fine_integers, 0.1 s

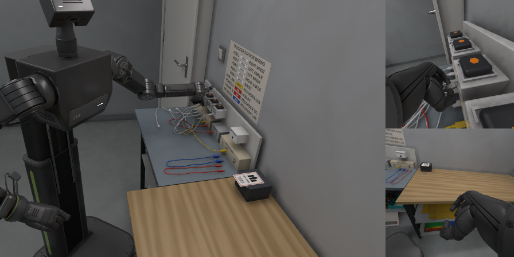R 269 -317 181, -13 51 -85, 97 26 0, 14, tips 14 20 90, 14 58 91, 6 36 62, -8 34 55, -18 33 50. L 271 783 111, 31 38 -87, 82 -57 4, 1, tips 12 -29 90, 15 -47 92, 5 -38 53, -8 -37 46, -19 -36 43. Base. Camera 802 -715 843, -31 81 -49, 91 41 10
26853,-31745,18068,-16209,-21114,-4703,1432,1428,2014,9035,1415,5786,9131,567,3625,6203,-834,3433,5511,-1810,3292,5026,27146,78300,11102,-25278,-13373,-6923,95,1247,-2892,8972,1540,-4740,9162,542,-3755,5257,-831,-3675,4631,-1879,-3565,4277,0,0,0

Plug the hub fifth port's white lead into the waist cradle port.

26913,-31677,18070,-16208,-21103,-4686,1433,1422,2015,9036,1403,5783,9133,568,3618,6130,-837,3431,5454,-1792,3293,5037,27415,78645,11292,-25278,-13391,-6889,0,1949,-5118,7377,2045,-2705,7655,540,-3752,5265,-854,-3654,4652,-1852,-3563,4296,7,10,-2
